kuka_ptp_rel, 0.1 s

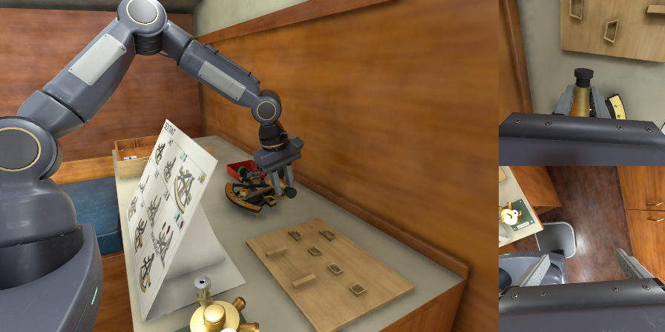R joints 12 -12 5 94 -19 95 -10, 299 -352 395, 0 0 -100, 0 -100 0, 110. L joints 20 41 13 86 -43 44 -59, 574 322 95, 22 5 -97, -94 -26 -23, 27. Torso joints 583. Base. Camera 365 -324 406, 17 92 -34, 98 -19 -3

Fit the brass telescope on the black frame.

L: PTP_REL {A1 1.30, A2 -0.53, A3 0.01, A4 0.72, A5 0.17, A6 -0.70, A7 -1.10}
L: GRIP(0.0)
